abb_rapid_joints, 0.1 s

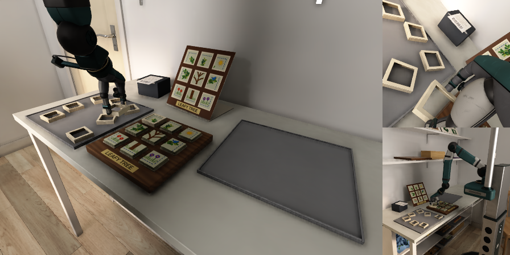R joints -26 50 127 -32 3, 458 209 91, -4 2 -100, 92 39 -3, 35, tips 15 12 124, 14 80 125, 6 45 63. Torso joints 782. Camera 172 -353 351, 66 57 -50, 66 -75 2
MoveAbsJ [-25.5,50.2,126.6,-32.0,3.0], vmax, fine, tool0;
g_MoveTo 35.2;
Set_thumb [15.0,12.1,124.4];
Set_index [13.8,79.8,125.1];
Set_middle [6.5,44.8,63.2];
Set_torso [781.6];

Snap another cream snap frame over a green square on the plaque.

MoveAbsJ [-14.7,51.5,122.6,-28.5,1.3], vmax, fine, tool0;
g_MoveTo 20.2;
Set_thumb [17.0,46.6,116.3];
Set_index [18.6,45.8,116.3];
Set_middle [6.5,44.9,63.1];
